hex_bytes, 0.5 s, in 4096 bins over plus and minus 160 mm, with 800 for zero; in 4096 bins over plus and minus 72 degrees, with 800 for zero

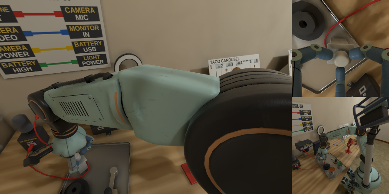R -242 416 230, -14 99 2, -40 -7 91, 31, tips 0 -22 132, 21 12 133, -21 12 132. Base. Camera 487, 0 56 83, 100 0 0

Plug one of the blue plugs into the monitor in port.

800800800800800800D9A80082C8027DA7EE7F48247F9801800800800
